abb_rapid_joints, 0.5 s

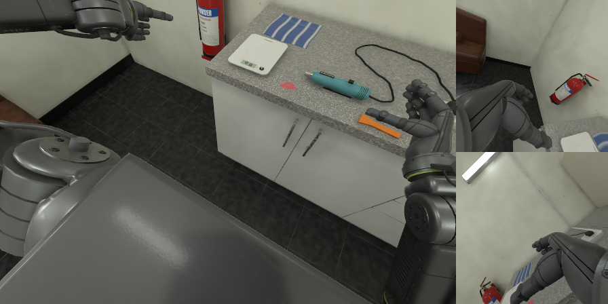R joints 7 20 -12 143 15 -48 93, 472 -91 1101, 50 87 -4, 86 -49 17, 81, tips 13 -10 103, 18 89 104, 3 90 105, -11 90 102, -24 88 86. L joints 39 114 -34 138 -128 65 -8, 438 436 1111, 87 -15 -47, 1 -95 33, 75, tips 13 5 104, 18 -82 105, 3 -83 105, -11 -83 102, -24 -84 88. Torso joints 694. Camera 108 35 1346, 42 25 -87, 52 -85 0
T_ROB_R: MoveAbsJ [6.5,20.3,-11.8,143.4,14.9,-47.9,93.4], vmax, fine, tool0;
T_ROB_R: g_MoveTo 80.6;
T_ROB_R: Set_thumb [12.5,-10.3,103.3];
T_ROB_R: Set_index [17.8,89.0,104.3];
T_ROB_R: Set_middle [3.3,89.6,105.3];
T_ROB_R: Set_ring [-10.5,89.9,102.2];
T_ROB_R: Set_little [-23.6,87.8,85.8];
T_ROB_L: MoveAbsJ [38.9,114.0,-34.5,138.2,-128.3,64.6,-8.1], vmax, fine, tool0;
T_ROB_L: g_MoveTo 74.8;
T_ROB_L: Set_thumb [12.8,4.7,104.3];
T_ROB_L: Set_index [17.7,-82.4,105.4];
T_ROB_L: Set_middle [3.4,-83.1,105.3];
T_ROB_L: Set_ring [-10.5,-83.4,102.2];
T_ROB_L: Set_little [-23.7,-83.7,88.1];
Set_torso [694.0];

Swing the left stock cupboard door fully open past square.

T_ROB_R: MoveAbsJ [6.6,20.3,-11.8,143.3,14.9,-48.0,93.4], vmax, fine, tool0;
T_ROB_L: MoveAbsJ [36.5,117.2,-44.3,130.6,-113.5,39.4,-35.9], vmax, fine, tool0;
T_ROB_L: g_MoveTo 52.3;
T_ROB_L: Set_thumb [12.8,-11.3,104.5];
T_ROB_L: Set_index [17.6,-72.0,105.5];
T_ROB_L: Set_middle [3.4,-74.7,105.3];
T_ROB_L: Set_ring [-10.5,-72.5,102.2];
T_ROB_L: Set_little [-23.6,-74.8,91.4];
